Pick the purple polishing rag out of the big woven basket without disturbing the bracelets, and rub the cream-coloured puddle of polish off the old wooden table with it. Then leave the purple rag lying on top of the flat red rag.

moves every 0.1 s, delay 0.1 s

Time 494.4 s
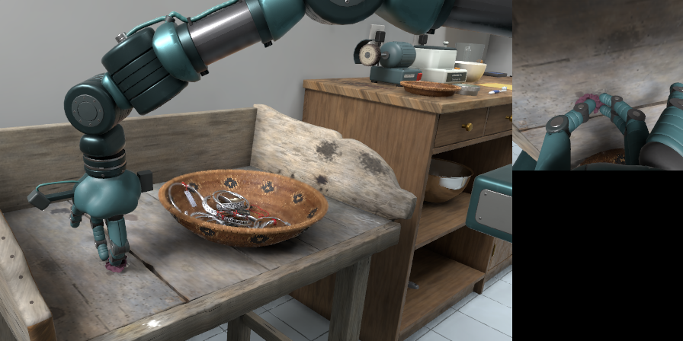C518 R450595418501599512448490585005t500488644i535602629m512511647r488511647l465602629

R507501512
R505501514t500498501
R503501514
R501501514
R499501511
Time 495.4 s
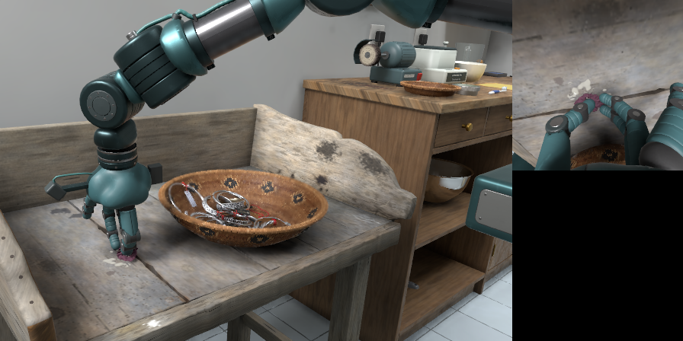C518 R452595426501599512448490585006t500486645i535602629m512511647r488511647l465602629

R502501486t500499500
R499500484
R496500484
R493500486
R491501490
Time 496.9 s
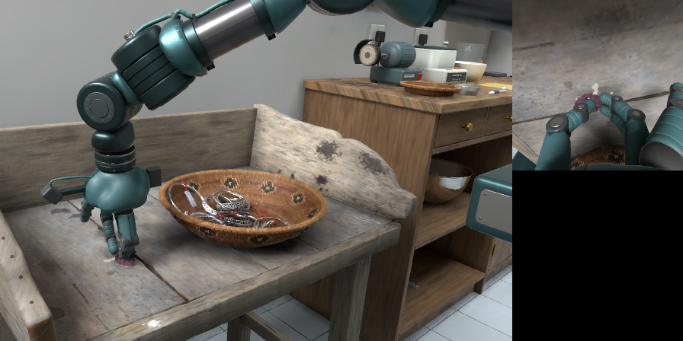C518 R452595425501599512448490585006t500487644i535602629m512511647r488511647l465602629

R499501508
R500501504
R502501500
R503501495
R504501491
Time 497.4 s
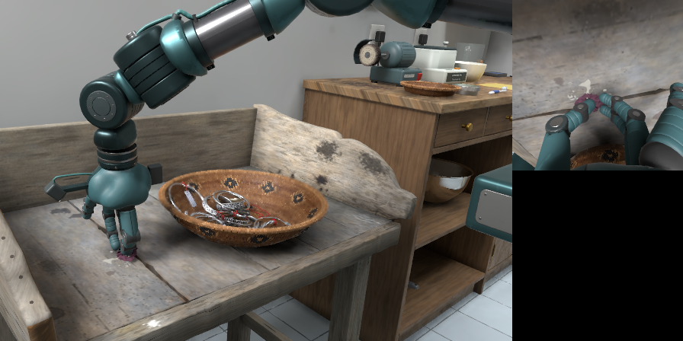C518 R452595426501599512448490585006t500487644i535602629m512511647r488511647l465602629

R502500487t500499501
R499500484
R496501484t500498501
R493501487
R491501491
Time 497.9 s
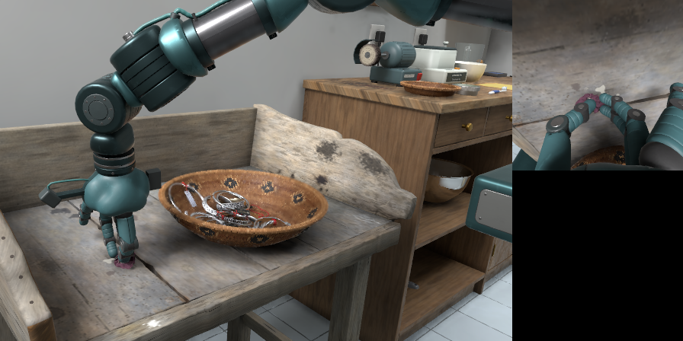C518 R452595420501599513448490585005t500488644i535602629m512511647r488511647l465602629

R490501496
R490501505
R491501513t500497501
R492501518t500498501
R492501519
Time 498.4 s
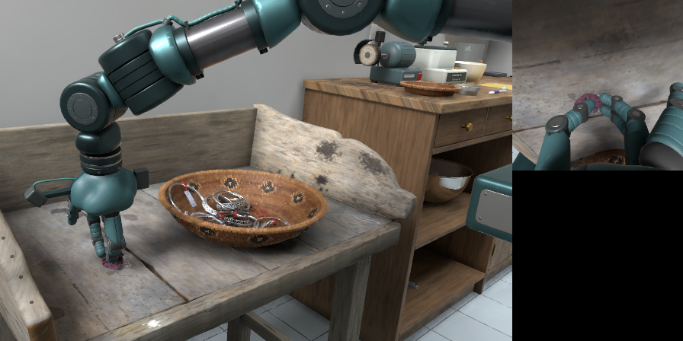C518 R447595421501599512448490585007t500486645i535602629m512511647r488511647l465602629

R494501516
hold
R499502503
Rt500501500
hold
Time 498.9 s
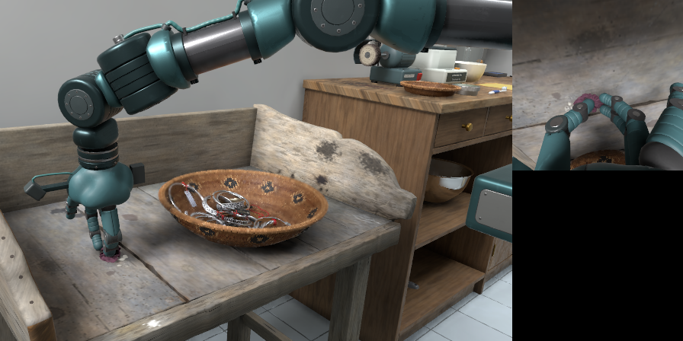C518 R445595425501599512448490585008t500485645i535602629m512511647r488511647l465602629

R502501501
R505501500501499501500t500502499
R508501499
R510500497
R511500497
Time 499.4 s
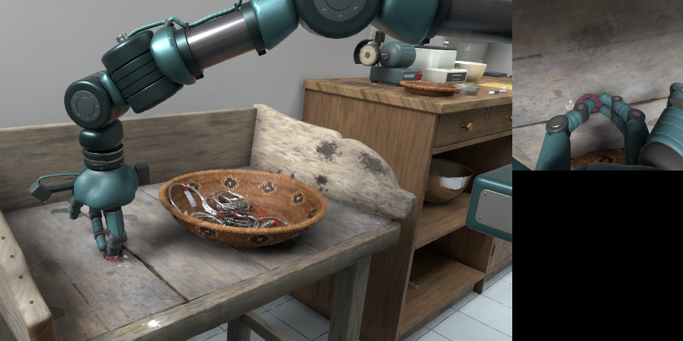C518 R448595425500599513447489584005t500487644i535602629m512511647r488511647l465602629

R512500497
R511500498
R508500500
R504500502
R502499504
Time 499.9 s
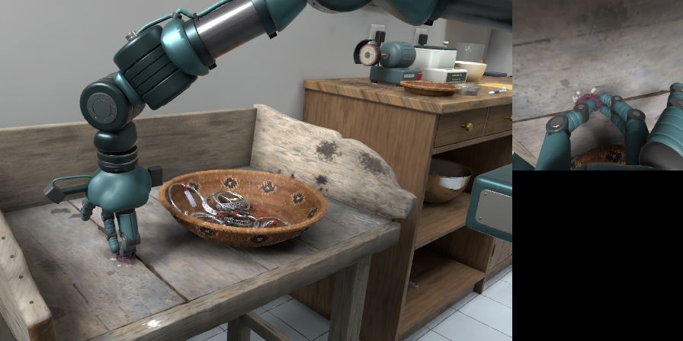C518 R452595425500599513447489584005t500488644i535602629m512511647r488511647l465602629

R500500504t500499501
R498500503
R496500502t500499500
R495500501
R496500498
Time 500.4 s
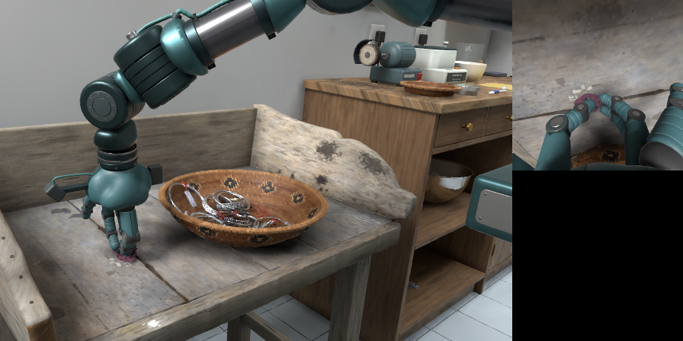C518 R451595426500599513447489584006t500487644i535602629m512511647r488511647l465602629

R497501496
R499500496
R501500496
R502500495
R503501496
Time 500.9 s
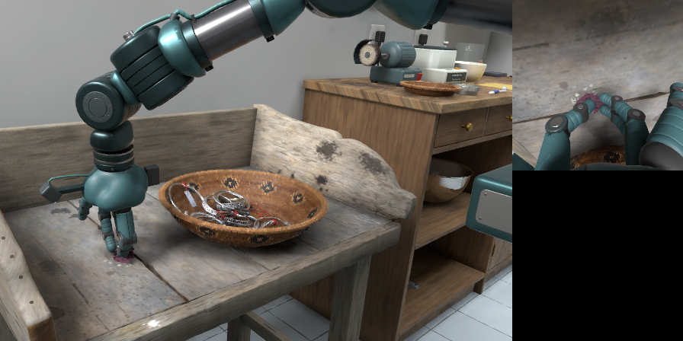C518 R451595424500599513447489584006t500487644i535602629m512511647r488511647l465602629

R504500499
R505500501
R503500502
R501500503
R500500504
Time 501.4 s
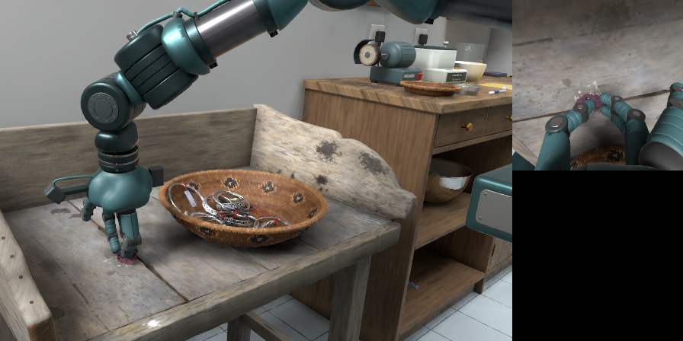C518 R453595424500599513447489584006t500487644i535602629m512511647r488511647l465602629

R498500503
R497500501
R496500500
R496500498
R496500496
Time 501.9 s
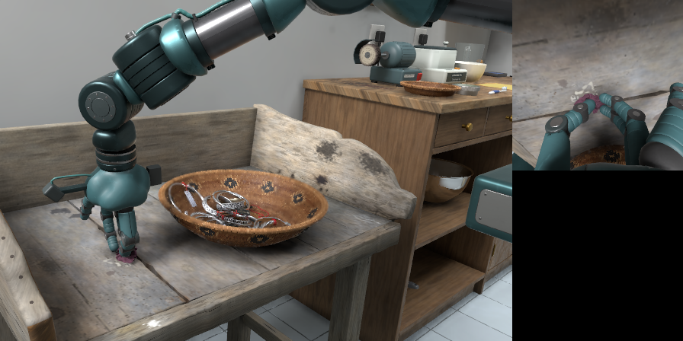C518 R451595425500599513447489584006t500487644i535602629m512511647r488511647l465602629

R498500495
R500500495
R503500494
R505500493
R506500493
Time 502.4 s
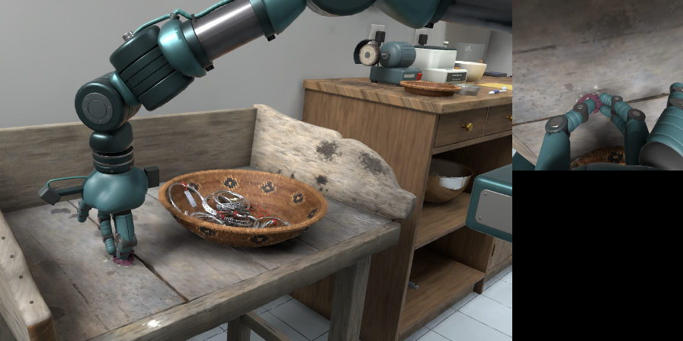C518 R451595422500599513447489584006t500487644i535602629m512511647r488511647l465602629

R506500494
R504500495
R503500497
R501500498
R498500500
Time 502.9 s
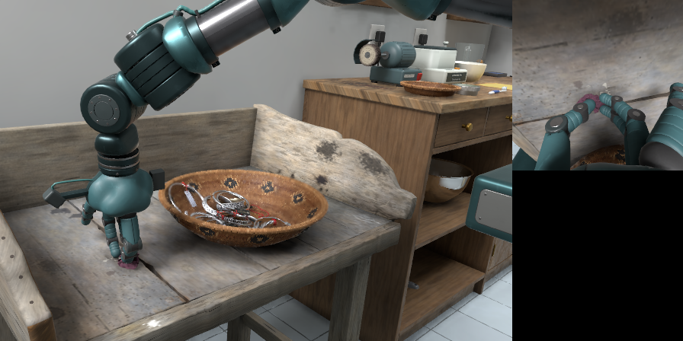C518 R454595420500599513447489584006t500487644i535602629m512511647r488511647l465602629

R496500501
R495501501
R495500499
R496500497
R498500495
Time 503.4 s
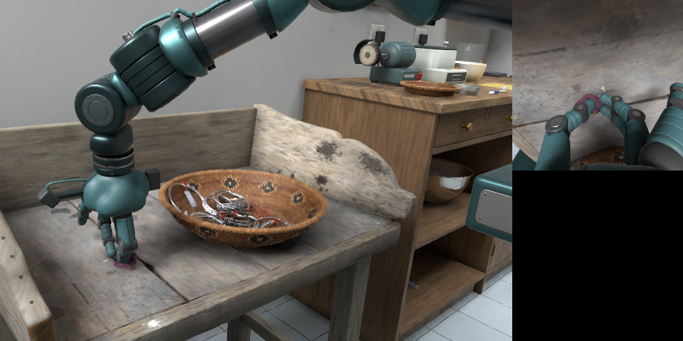C518 R452595419500599513447489584006t500487644i535602629m512511647r488511647l465602629

R500500495
R501500496
R502500498
R503500499
R504500501
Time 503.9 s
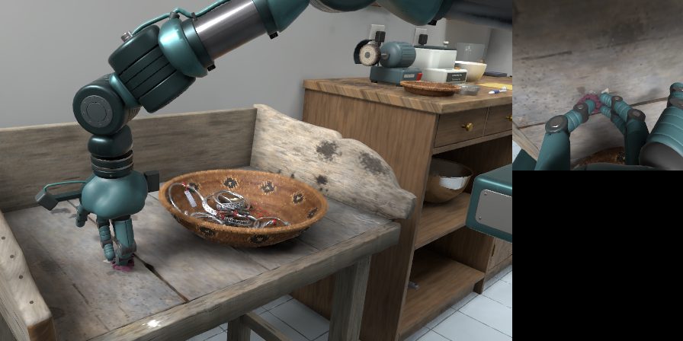C518 R452595418500599513447489584006t500487644i535602629m512511647r488511647l465602629

R503500503
R501500504
R499500504
R497500503
R494500501
